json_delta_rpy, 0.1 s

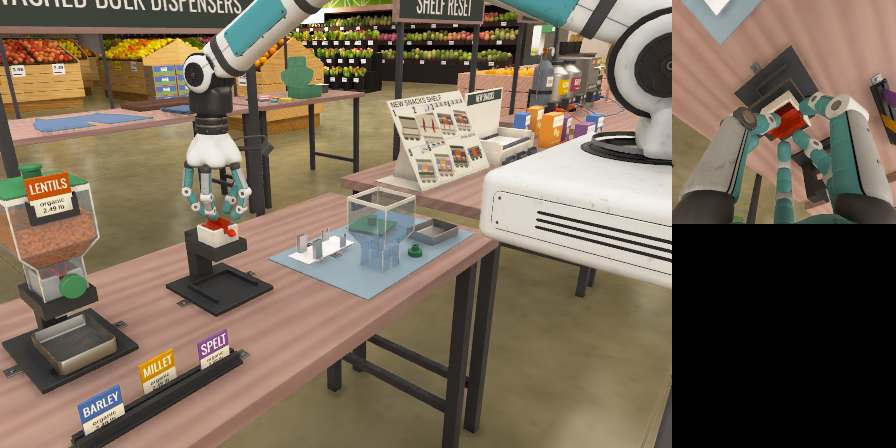R 707 229 174, 1 4 -100, -5 100 4, 26, tips 0 -21 147, 40 -13 147, 11 16 147, -13 18 147, -40 -13 147. Base. Camera -85 694 480, 66 -66 -36, -71 -71 -1

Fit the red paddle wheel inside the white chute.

{"arm": {"position": {"x": -0.1, "y": -18.2, "z": 7.0}, "rotation": {"roll": 0.3, "pitch": -2.6, "yaw": -0.5}, "index": {"index_x": -3.5, "index_y": 0.9, "index_z": 0.0}, "little": {"little_x": 3.7, "little_y": 1.1, "little_z": 0.0}}}
